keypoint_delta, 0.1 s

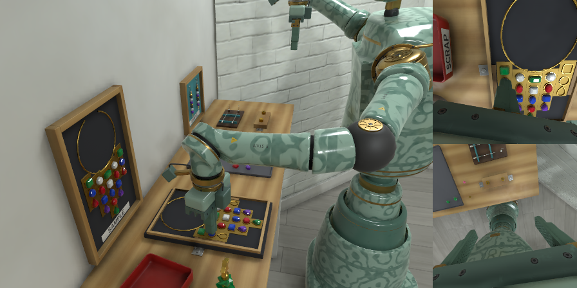R 260 257 1151, 0 100 0, 25 0 97, 110. L -31 519 546, 1 100 -1, 49 0 87, 0. Base. Camera 558, -2 49 87, 100 4 0

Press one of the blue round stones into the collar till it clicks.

R500500500 L501512500502501505498501497 B500500500
